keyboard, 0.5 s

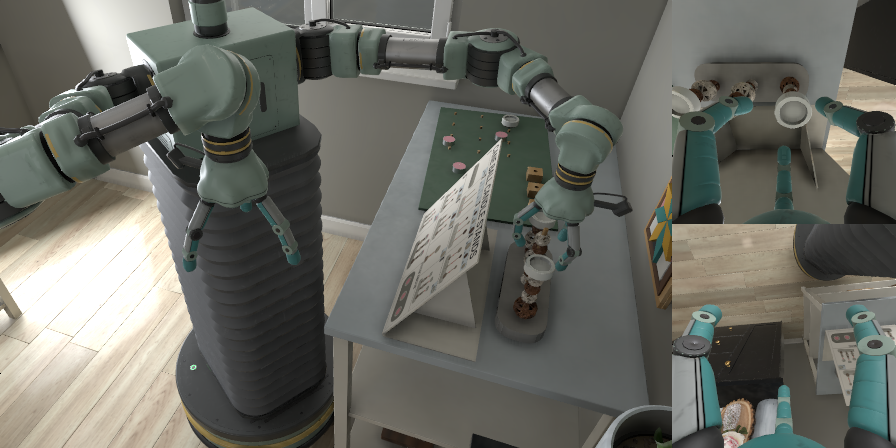R -136 487 543, 0 100 0, 82 0 58, 142, tips 0 -82 147, 71 41 147, -71 41 147. L 395 643 695, 0 100 0, 15 0 -99, 80, tips 0 48 146, 41 -24 146, -41 -24 147. Base. Camera 857, 0 65 76, 100 0 0

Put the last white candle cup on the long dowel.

R> w1 L> d11 r7 w14
